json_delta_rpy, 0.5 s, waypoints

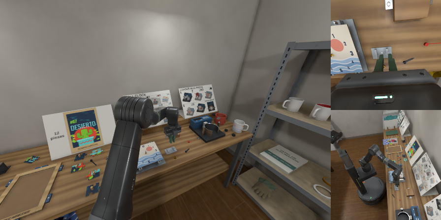R 274 -588 76, 0 0 -100, -42 -91 0, 12. Base. Camera -109 -72 633, 59 -68 -44, -76 -65 0

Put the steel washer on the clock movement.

{"arm": {"position": {"x": -11.4, "y": 1.1, "z": -35.2}, "rotation": {"roll": 0.1, "pitch": 0.0, "yaw": 0.0}, "grip": 0.26}}
